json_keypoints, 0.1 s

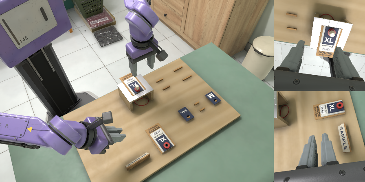R 671 -109 975, 22 61 -76, 94 -34 0, 13. L 586 121 1028, -5 2 -100, -35 -94 0, 60. Camera 905 -266 1568, -40 44 -80, 78 63 -5
{"right": {"points": [644.5, -182.3, 1066.4, 655.3, -103.8, 974.7, 686.3, -115.2, 974.6]}, "left": {"points": [591.6, 118.1, 1147.4, 571.7, 83.6, 1027.4, 599.9, 158.1, 1027.7]}}

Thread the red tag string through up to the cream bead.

{"right": {"points": [644.6, -182.8, 1065.9, 655.5, -104.3, 974.3, 686.5, -115.7, 974.1]}, "left": {"points": [577.1, 136.4, 1161.3, 565.2, 99.1, 1041.1, 593.3, 173.6, 1041.6]}}
